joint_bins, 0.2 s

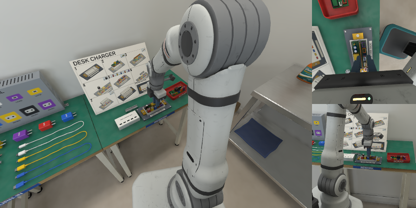R joints -8 13 120 0 45 -105, 483 59 863, 3 0 -100, -92 -39 -3, 19. Torso joints 360. Camera 1 138 1390, 66 -11 -74, -16 -99 0

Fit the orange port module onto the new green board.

145 135 113 129 137 108 44 128
